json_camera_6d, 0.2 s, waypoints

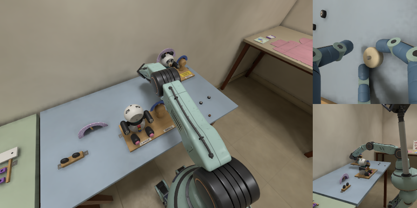R 102 -55 874, 72 63 29, -57 30 77, 39, tips 0 -28 146, 25 12 146, -25 12 145. Base. Head -31 52. Camera 675, 0 -62 -79
{"arm": {"position": [0.102, -0.055, 0.874], "rotation": [-0.397, 0.718, -0.571, -0.567, 0.297, 0.768], "gripper": 0.039, "thumb": [0.000, -0.028, 0.146], "index": [0.025, 0.012, 0.146], "middle": [-0.025, 0.012, 0.145]}, "base": [0.000, 0.000, 0.000], "head": [-0.540, 0.908]}

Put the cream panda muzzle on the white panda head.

{"arm": {"position": [0.102, -0.054, 0.875], "rotation": [-0.402, 0.718, -0.568, -0.564, 0.295, 0.771], "gripper": 0.034, "thumb": [0.000, -0.026, 0.146], "index": [0.023, 0.013, 0.145], "middle": [-0.023, 0.013, 0.145]}, "base": [0.000, 0.000, 0.000], "head": [-0.539, 0.908]}
